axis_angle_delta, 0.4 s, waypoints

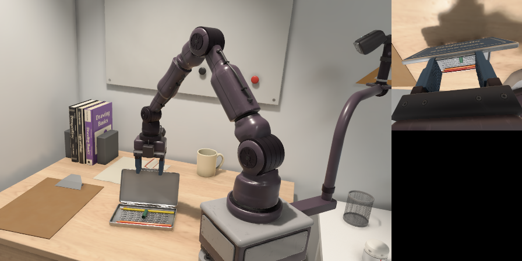R 383 115 912, 0 0 -100, -51 -86 0, 60. Camera -545 471 1366, 83 -46 -31, -47 -88 6

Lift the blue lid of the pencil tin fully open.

position: 0.5 -0.3 -0.2; rotation: 0.73 0.64 -0.26 0.2; gripper: 5.9
